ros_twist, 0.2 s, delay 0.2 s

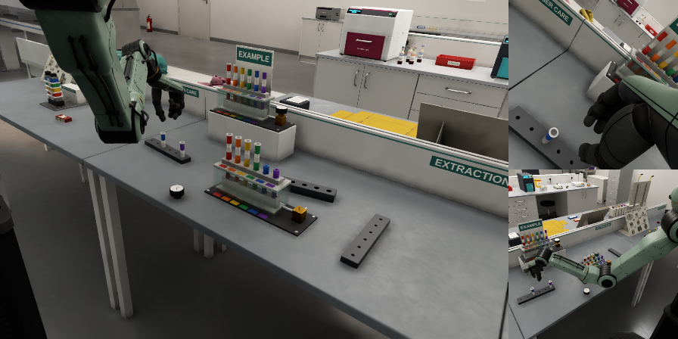R 520 530 157, 1 -1 -100, 98 21 0, 26, tips 20 33 148, 31 78 150, 8 79 150, -14 48 80. Base. Camera -93 -591 587, 61 65 -45, 74 -66 5

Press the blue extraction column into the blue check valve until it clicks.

twist: {linear: {x: -0.005, y: 0.052, z: -0.097}, angular: {x: -0.01, y: 0.05, z: -0.01}}
gripper: {position: 0.027}
thumb: {thumb_x: 0.000, thumb_y: 0.000, thumb_z: 0.000}
index: {index_x: 0.000, index_y: 0.000, index_z: 0.000}
middle: {middle_x: 0.000, middle_y: 0.000, middle_z: 0.000}
ring: {ring_x: 0.000, ring_y: 0.000, ring_z: 0.000}
cmd_vel: {linear: {x: 0.000, y: 0.000}, angular: {z: 0.00}}
